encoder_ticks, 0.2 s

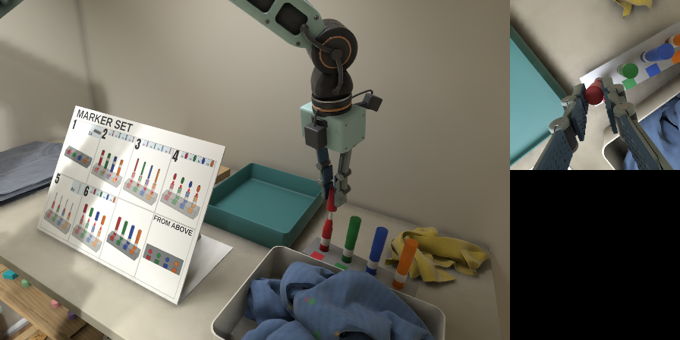R joints 15 46 -34 82 38 47 -36, 565 -370 182, 24 -11 -96, -40 -91 0, 20. Torso joints 395. Base. Camera -10 -490 494, 80 41 -44, 49 -87 6
2218,2574,1667,2975,2475,2586,1638,20,395,0,0,2048

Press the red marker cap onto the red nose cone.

2226,2587,1677,2976,2482,2576,1631,11,394,0,0,2048
